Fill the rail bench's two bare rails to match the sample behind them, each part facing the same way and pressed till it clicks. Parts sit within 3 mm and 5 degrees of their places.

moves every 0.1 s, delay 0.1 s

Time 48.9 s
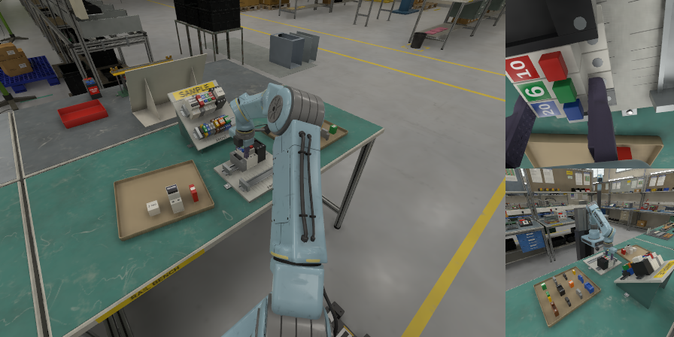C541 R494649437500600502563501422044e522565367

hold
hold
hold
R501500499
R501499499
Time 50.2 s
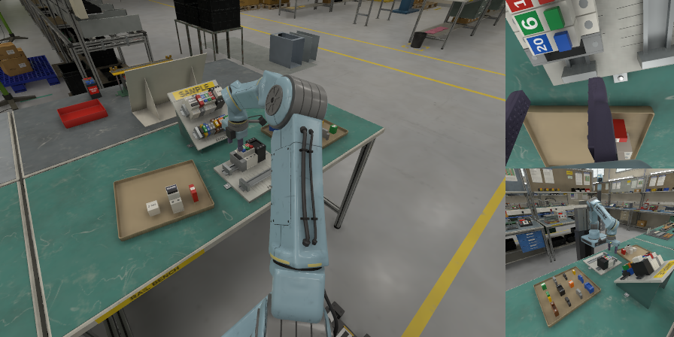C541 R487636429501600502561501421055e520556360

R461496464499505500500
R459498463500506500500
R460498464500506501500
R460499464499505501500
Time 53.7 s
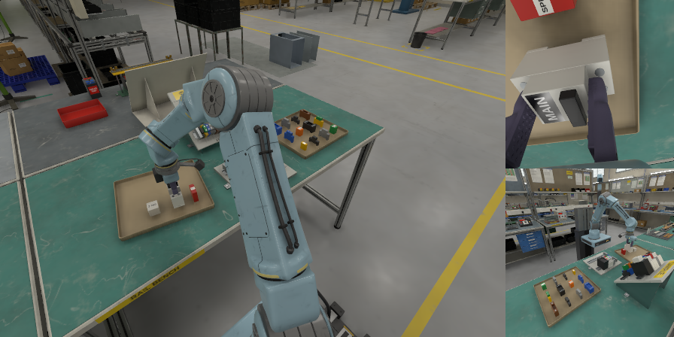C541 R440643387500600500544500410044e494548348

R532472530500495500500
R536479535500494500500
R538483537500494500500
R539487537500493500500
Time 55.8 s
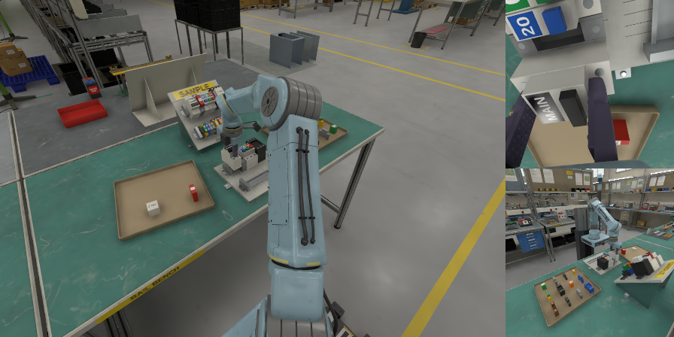C541 R485641429501600501562500422044e519558362

R501505500
R500507500
R500509500
R500511500
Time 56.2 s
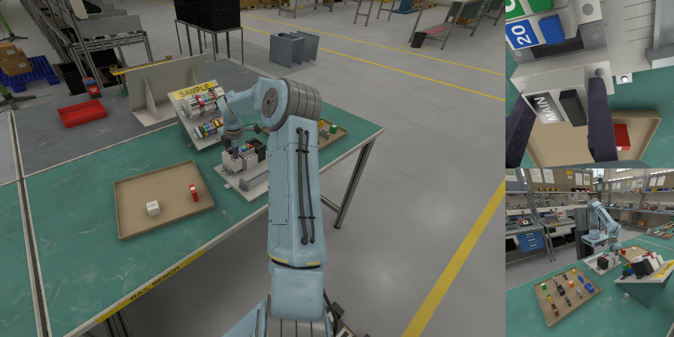C541 R485644429501600501562500422044e519559362

R500510500
R500509500
R500507500
R500508500
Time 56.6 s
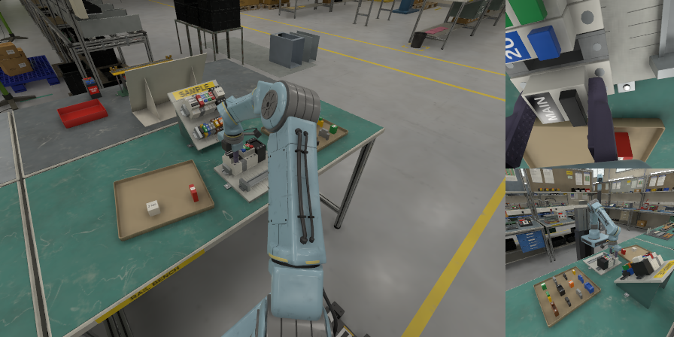C541 R485648429501600501562500422044e519561364

R500511500
R500512500
hold
hold
R500506500
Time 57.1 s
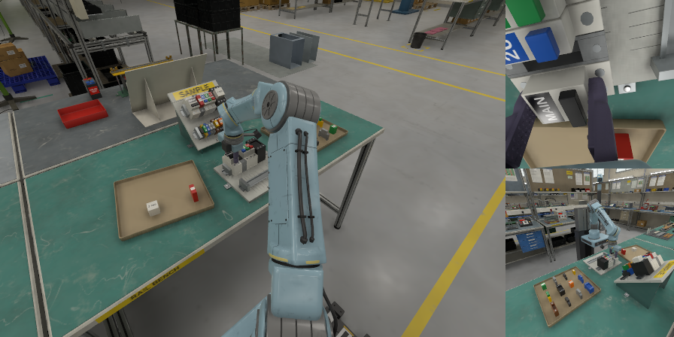C541 R485649429500600502562501422045e519561365

R500502500499500499510
R500501500
hold
hold
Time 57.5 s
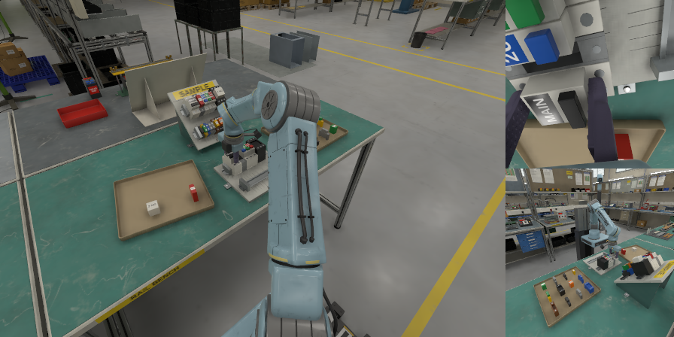C541 R485649429501600501562500422055e519561364

hold
R501500499
R501499498
R501493498
R500486499
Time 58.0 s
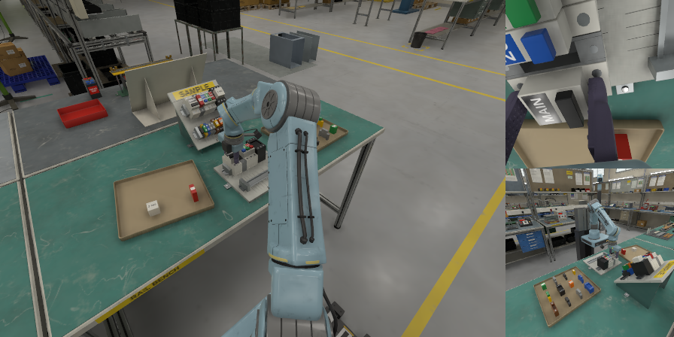C541 R485648428501600501562500422055e519561364

R498477498
R495473494500501500500
R485477484500502500500
R475487473500504500500
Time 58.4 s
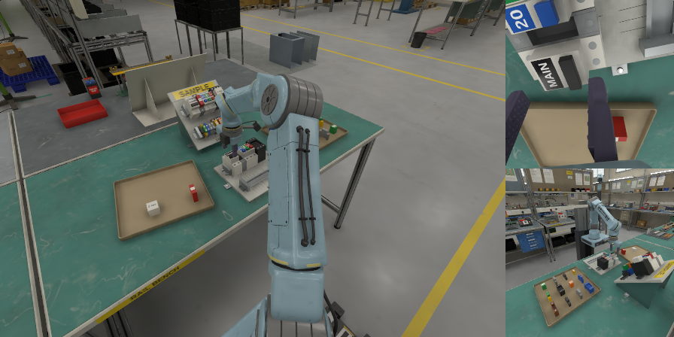C541 R484638426501600501562500421055e518556360

R468496466500506500500
R466502462500508500500e487486486
R465506461499509500500e485488487
R467507463499508500500e483490488
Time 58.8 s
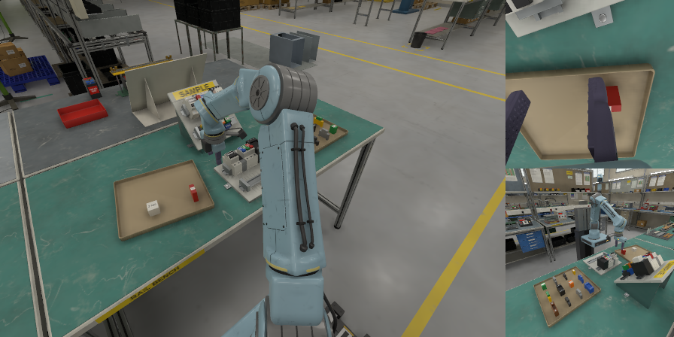C541 R470637411501600501554500416055e513549353

R466510462499507501500
R470513466500506501500
R476517472500504500500
R482520480500502500500
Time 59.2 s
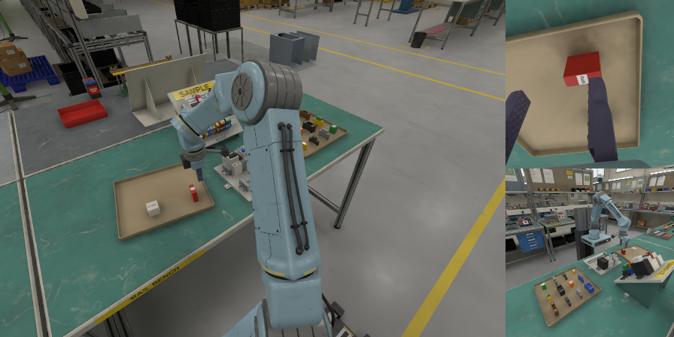C541 R456642396500600500545500411055e505546349

R492518491
R498514497
R500508500
hold
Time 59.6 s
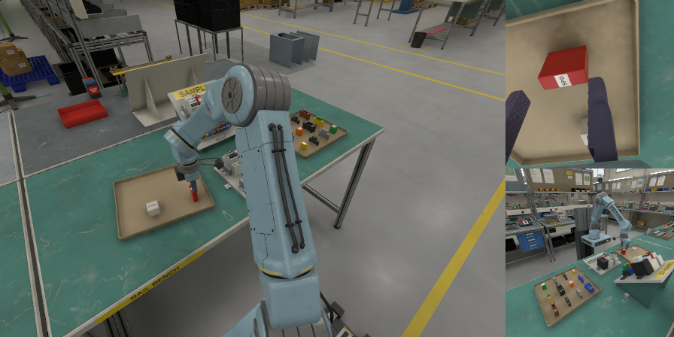C541 R453649392500600500544500410055e501548350

hold
hold
R499505499
R498511499
R499517500500501500500
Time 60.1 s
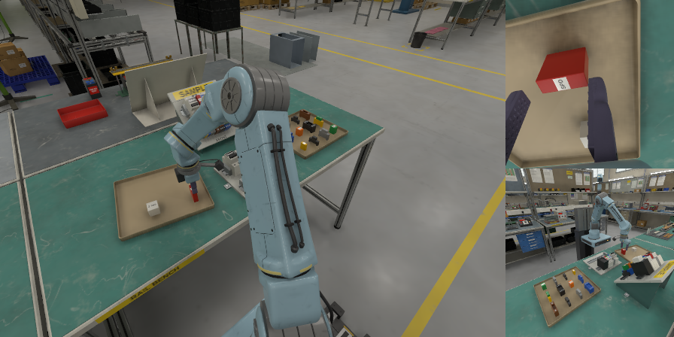C541 R452651392500600500544500410055e501548351

R500520500
R500514501
R499507501500500500480
hold
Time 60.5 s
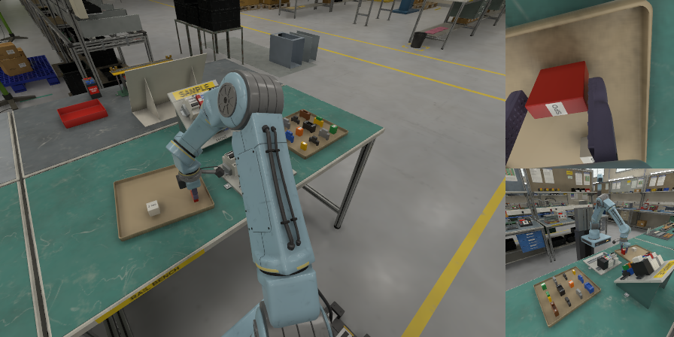C541 R452658392500600500543500410055e499552354

R499501501
hold
hold
hold
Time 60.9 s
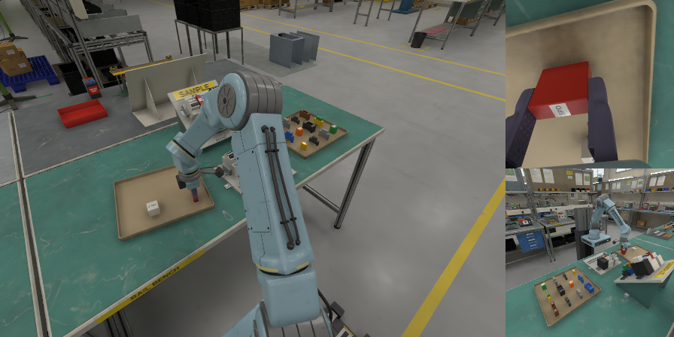C541 R452658393500600500543500410043e499552354

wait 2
R500493500
R502485501
R507473508500499500500
R514466515500498500500
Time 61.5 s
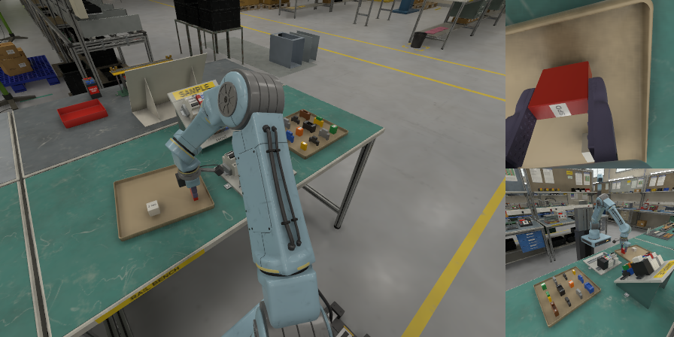C541 R452655393500600500543500410043e500551353

R522463523500497500500
R526464528500496500500
R528466532499495500500
R529468532500494500500
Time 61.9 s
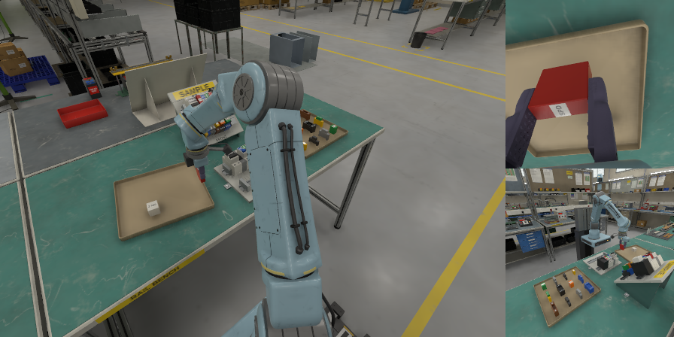C541 R461639402500600501547501412043e507546350

R530468533500494500500
R530469532500494499500
R530470532500494499500
R529472531500494500500
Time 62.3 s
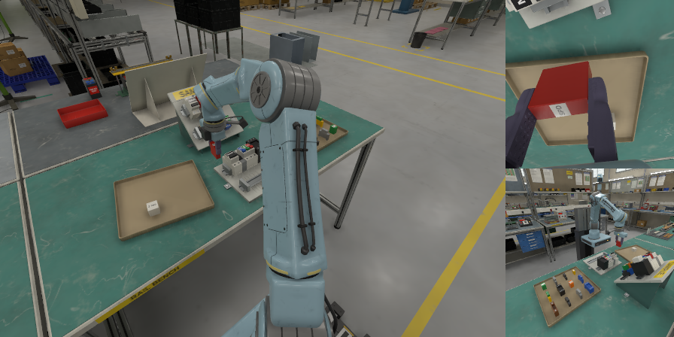C541 R474625416500600500555500416043e514547351

R526480529500495500500
R524493526500496500500
R519513521500497500500
R516530516
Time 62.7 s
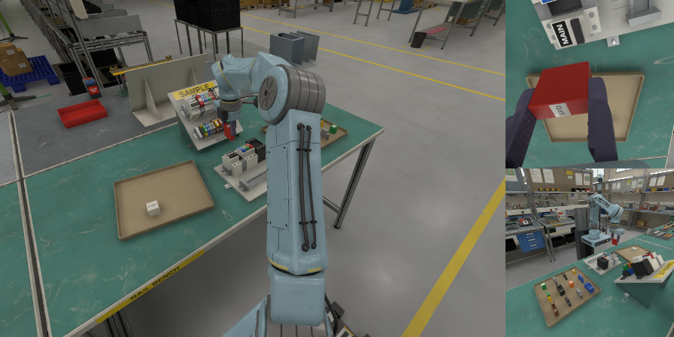C541 R485617428500600500561500421043e517551355

R509539510e509517515
R505540505
R502534502501499500500
R501528501
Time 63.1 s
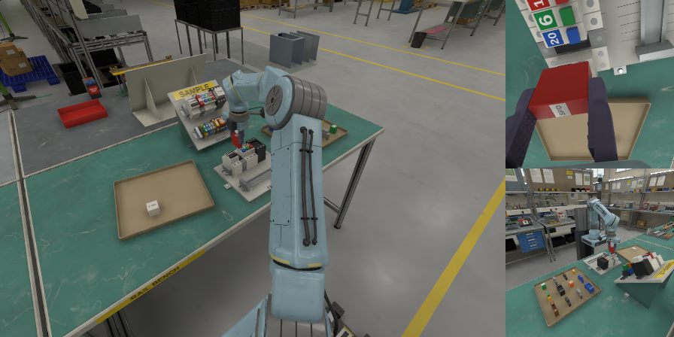C541 R490632433500600500562500422043e521558361

R501520500
R500513500
R500506500
hold
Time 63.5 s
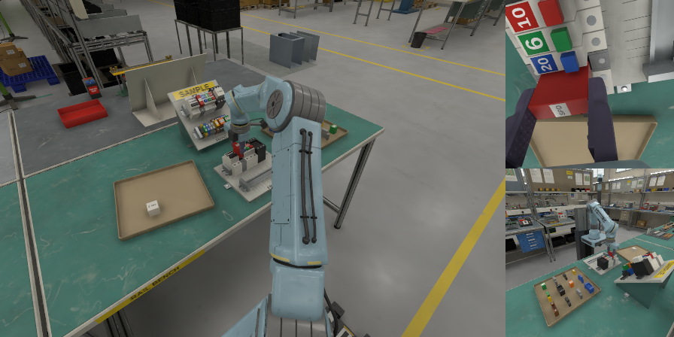C541 R490641433501600500563500422043e521561364

hold
hold
R499501500
R499503500
R500505500
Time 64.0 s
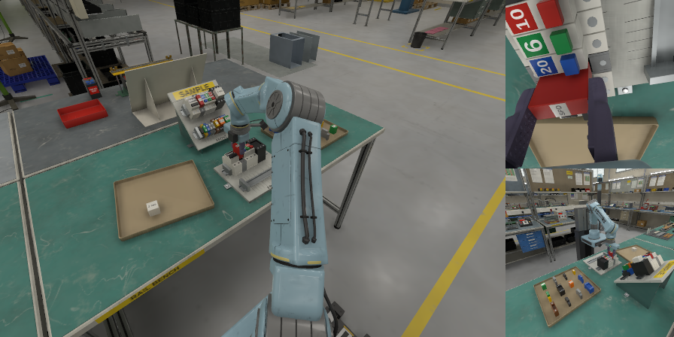C541 R490642434500600501563500422043e521561364

R500506500
R500509500
R500512500
R500511500
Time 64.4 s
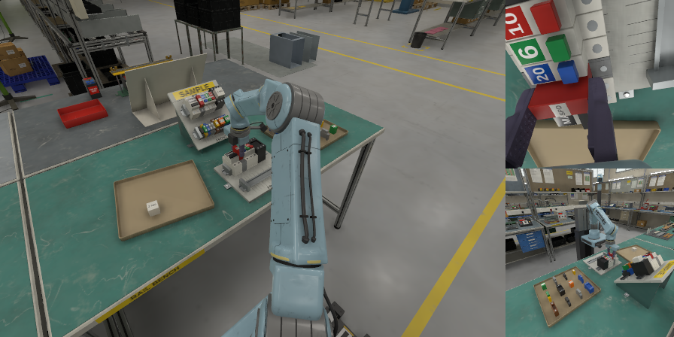C541 R490645434500600501563500422043e521563365

R500511500
R500511500
R500514501499500499500
R500514501
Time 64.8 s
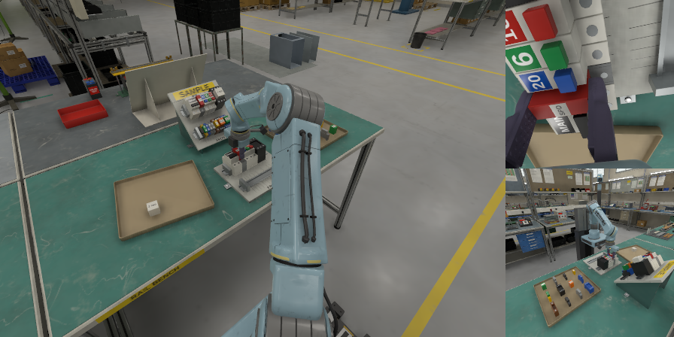C541 R490648434500600502563501422043e522563366

hold
hold
R500505500
R500502500499500499510
R500501500
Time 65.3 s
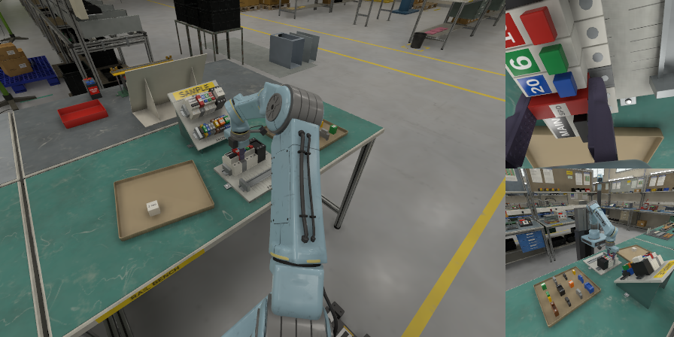C541 R490648434500600501563501422043e521564366

hold
hold
hold
R500500499
R501498498
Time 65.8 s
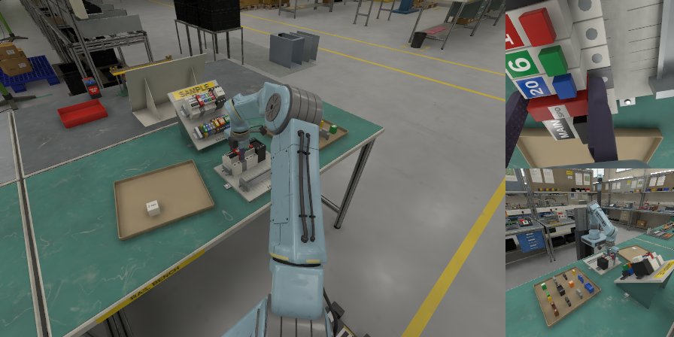C541 R490648433501600500563499422053e521564366

R501492499
R500486499
R496480496
R490476491500500500492
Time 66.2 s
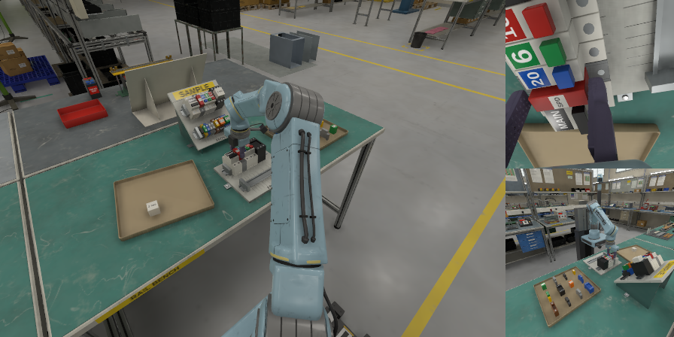C541 R490645433501600500563500422053e521562364

R477481482500501500500
R466491474500503500500
R460498469500504500500e485487488
R459501467500504500500
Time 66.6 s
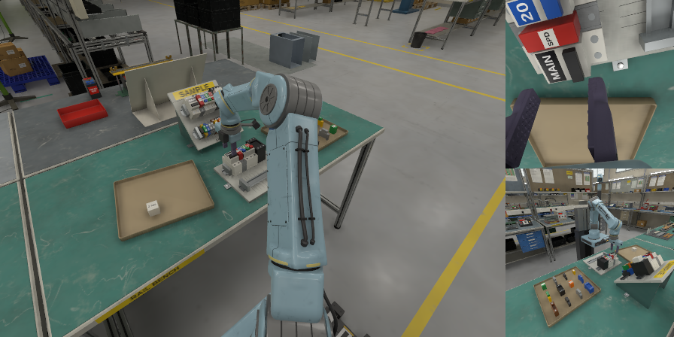C541 R481638426501600501561500421045e517555359

R459504467500504500500
R457505467499504501500
R458505467499505501500
R459506466500505501500
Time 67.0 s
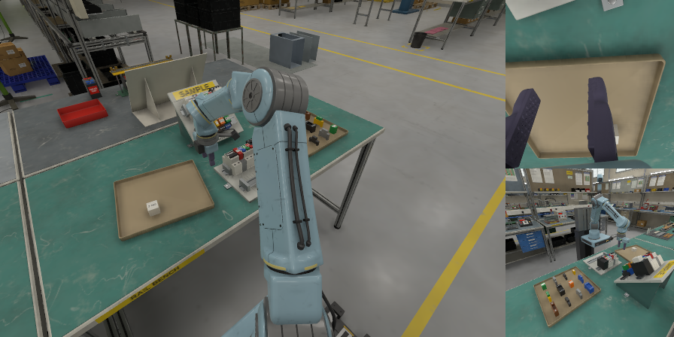C541 R463639412501600500556500417045e509551355

R458506465500505500500
R459506467500504500500
R458507467500504500500
R459508467499504500500
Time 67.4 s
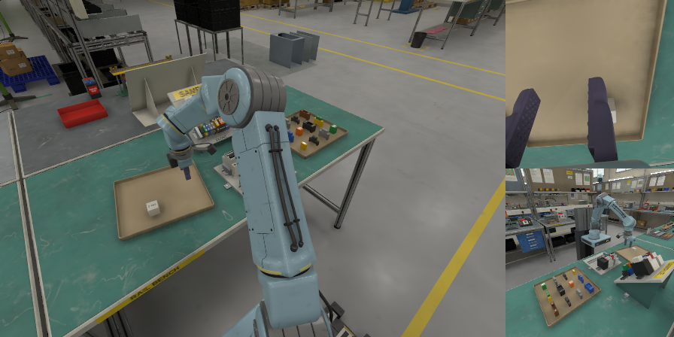C541 R445641397500600500550500413045e498549351

R460510468499504500500
R461513469500503500500
R469516475500502500500e479508500
R476518481
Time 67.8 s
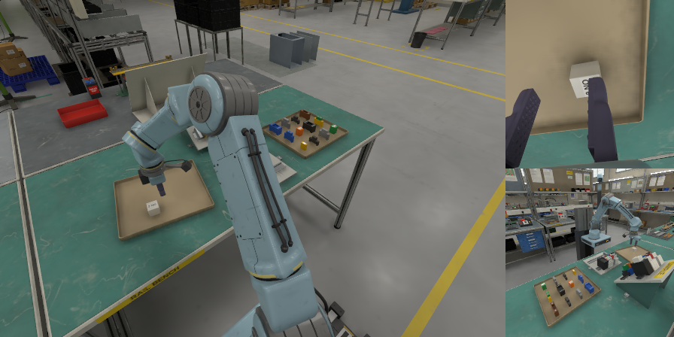C541 R428646383501600500545500411045e486550348

R487518490
R495514496
R500507500
hold
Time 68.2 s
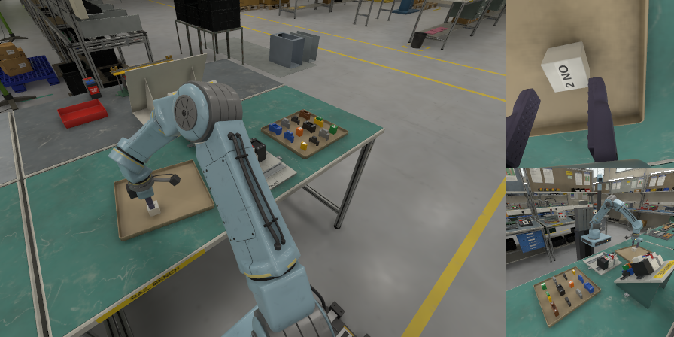C541 R421653378501600500544499410045e480554349

R500500500
hold
R500501500
R500505500
R500511501500500501500
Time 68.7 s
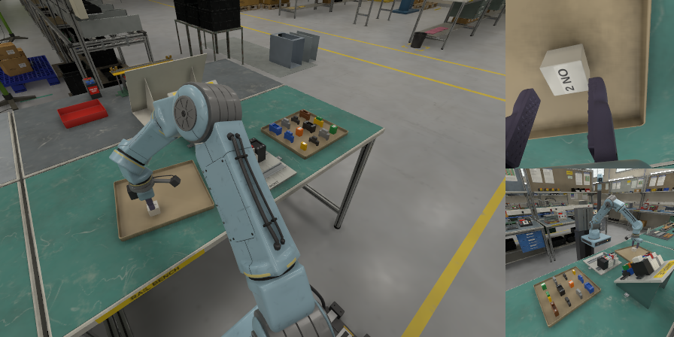C541 R421654378500600500544500410045e480555349

R500516501
R501517500
R500512500
R499506501500500500482
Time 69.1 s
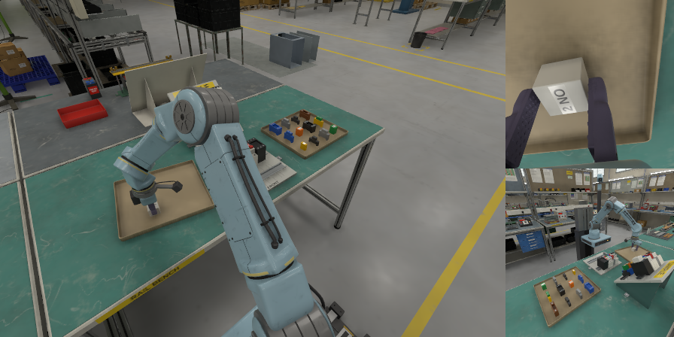C541 R421660378500600500544500410045e479558351

R499502502
hold
R500500501
hold
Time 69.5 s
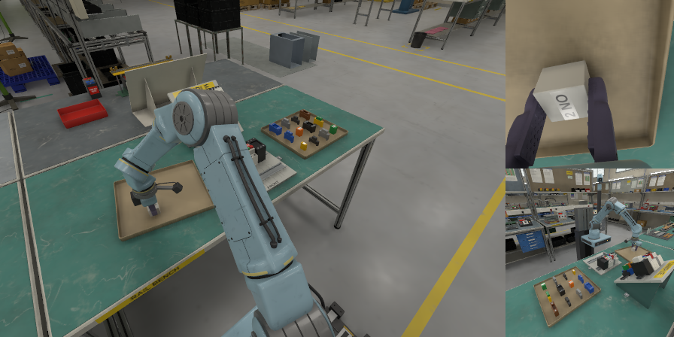C541 R421661379500600499544500410035e478559352

hold
R500500500500500500490
hold
hold
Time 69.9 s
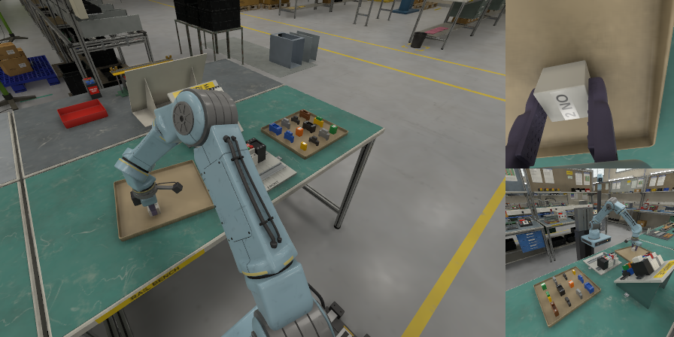C541 R421661379500600499544500410035e478559352

R500493500
R502484501
R508475507
R517469514
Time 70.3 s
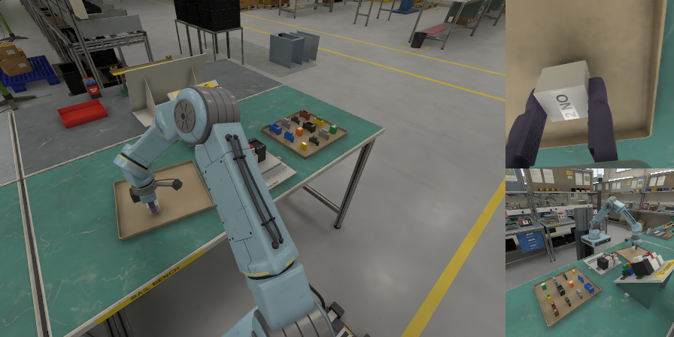C541 R421657379500600500544500410035e479557351

R527471522500499500500
R536475528500498500500
R540482532500497499500
R542486534500497499500
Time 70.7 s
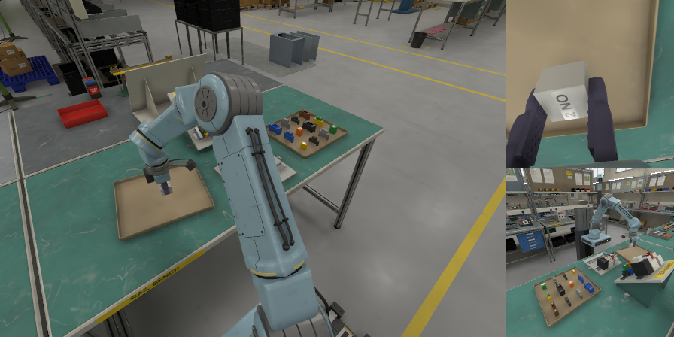C541 R434645389500600500546500411035e489551350

R541490534500497500500
R542491535500497500500
R541492534500496500500
R542492535501496500500
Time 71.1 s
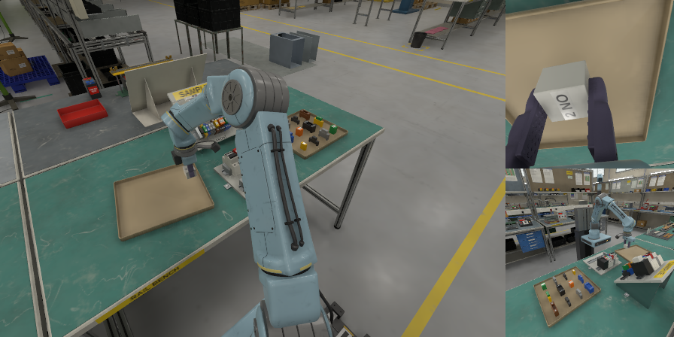C541 R452640404500600500550500414035e501550353

R542492534501496499500
R542491534500496499500
R541492534500497499500e523510511
R543492534501497500500e523511511
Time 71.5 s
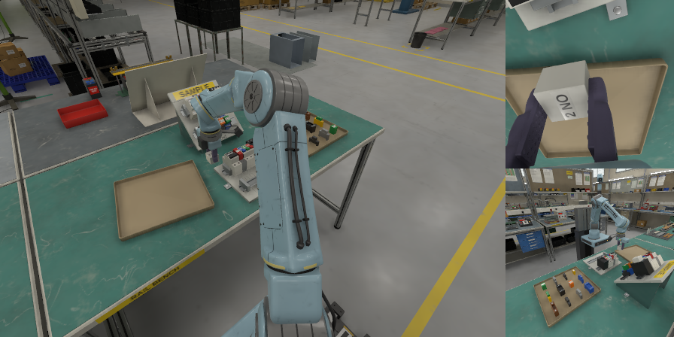C541 R471637419501600500556500417035e511552356

R541492533500496500500
R542492534500496500500
R542494535500497500500
R542496534500497500500
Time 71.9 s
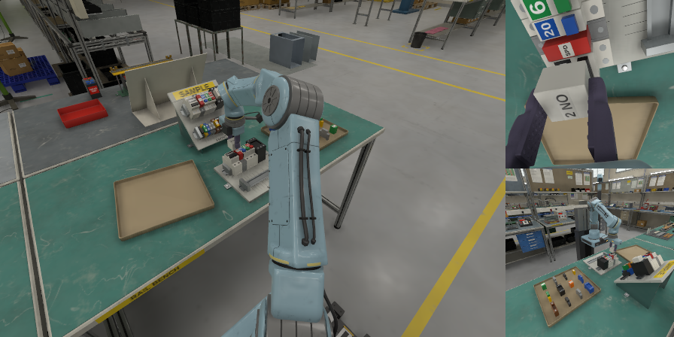C541 R489633433501600500560500420035e519558361

R537499531
R532504526500499500500
R523510519
R515515513
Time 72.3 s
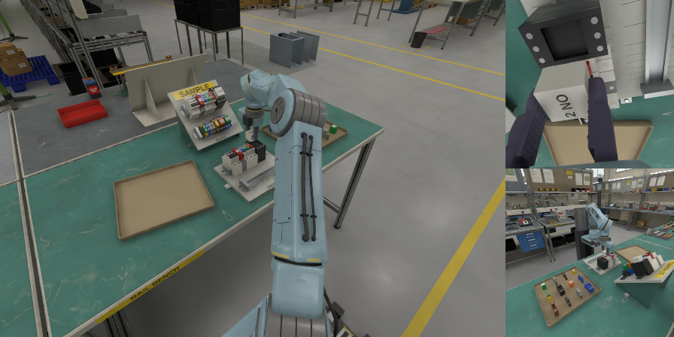C541 R504634446500600500562500422035e524567368

R508514507
R503511502
R500506500
hold
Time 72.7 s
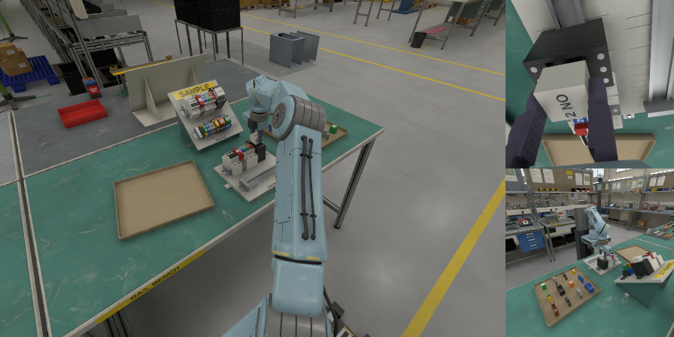C541 R507639448501600500562500422035e525572371

hold
hold
R500502499500499500500
R499503499500499499500
R499504500
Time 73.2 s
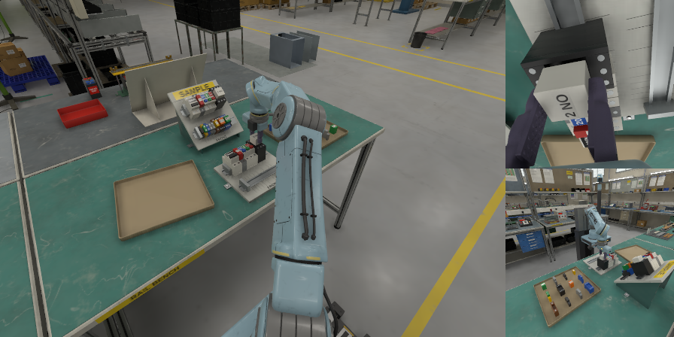C541 R507640448501600500563500422035e525572371

R499506500
R501507500
R501508500
R501511500
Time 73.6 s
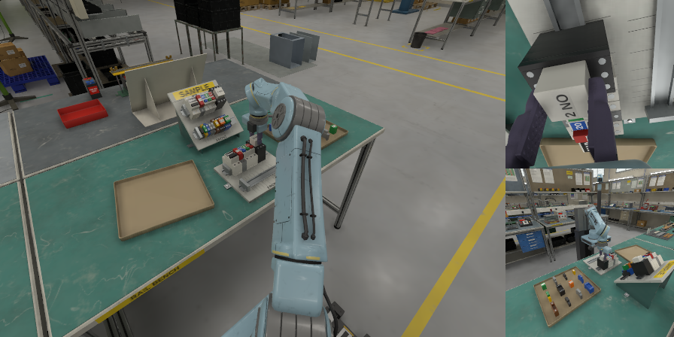C541 R507641448501600501563500422035e525572371

R500514500
R500513500
hold
R501510500
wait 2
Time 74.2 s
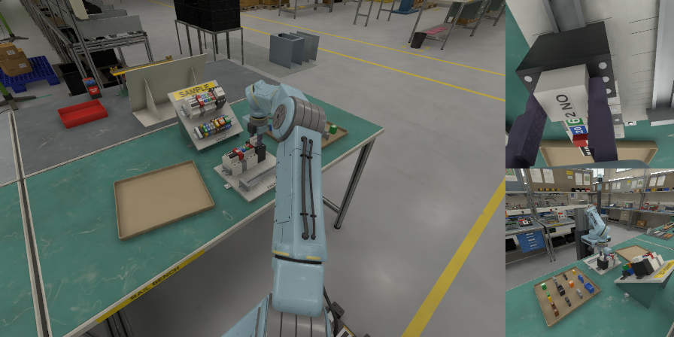C541 R507643449501600501563500422035e526573371

R500505500
R500502500499500499510
R500501500
R500500500
hold
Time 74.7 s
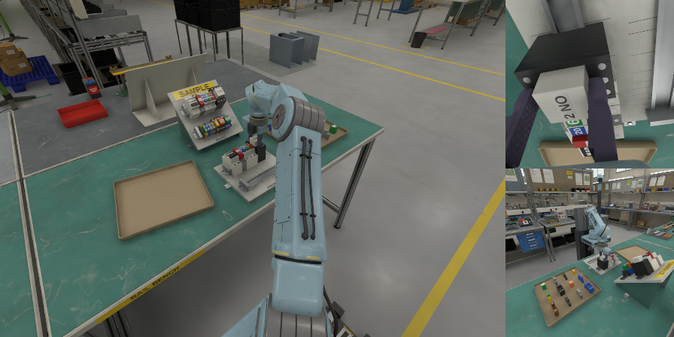C541 R507643448501600500563499422045e525573371

hold
R501500499
R501499498
R501495498
R501490499
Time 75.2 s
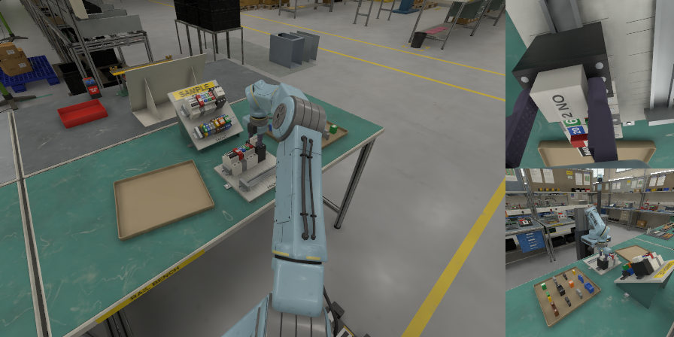C541 R507642447501600500563499422045e525572371

R500483500
R500477500
R500475500
R500477500
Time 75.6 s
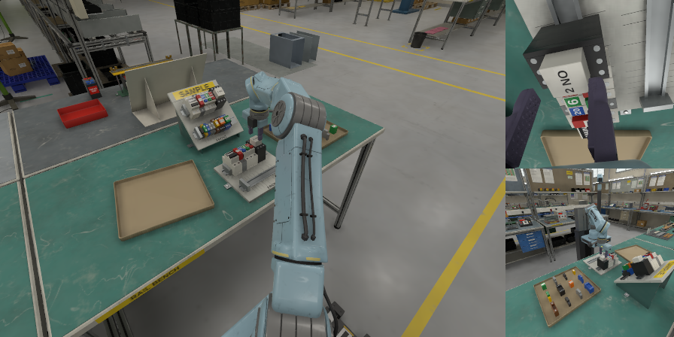C541 R507634447501600500563499422045e525570369

R500484500
R500490500
hold
hold
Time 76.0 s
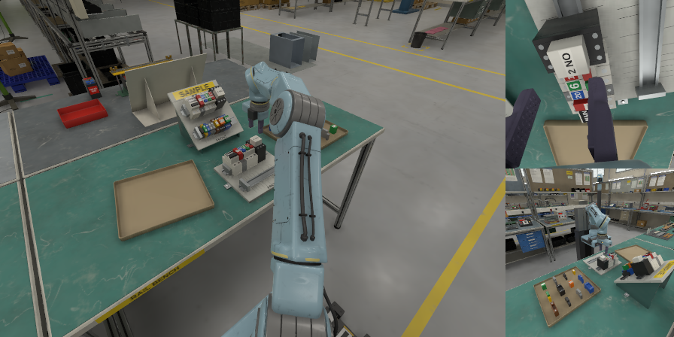C541 R508628447501600500563499422045e524568368

hold
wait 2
B500495500
B500486500
B500475500
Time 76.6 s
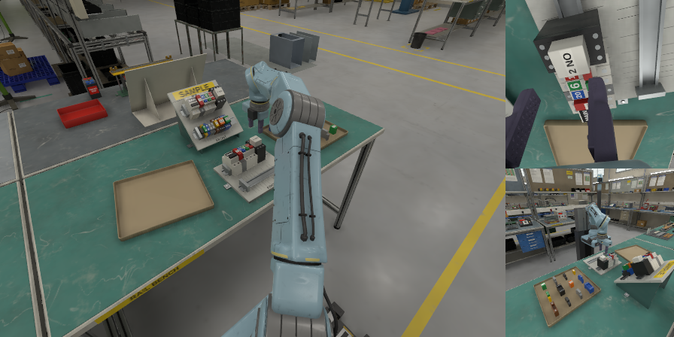C541 R508628448502600500563499422045e523568368

R501500501 B500465500
B500457500
B500449500
B500442499
